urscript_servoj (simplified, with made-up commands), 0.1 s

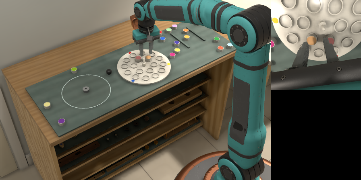R joints -14 4 110 0 66 14, 654 149 69, 0 0 -100, 0 100 0, 33. Camera -590 687 1123, 68 -26 -69, -38 -93 -2
servoj([-0.2464, 0.0760, 1.9186, -0.0010, 1.1443, 0.2471])
rq_move(178)

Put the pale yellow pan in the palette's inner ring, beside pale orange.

servoj([-0.3409, 0.0689, 1.8695, -0.0013, 1.2015, 0.3421])
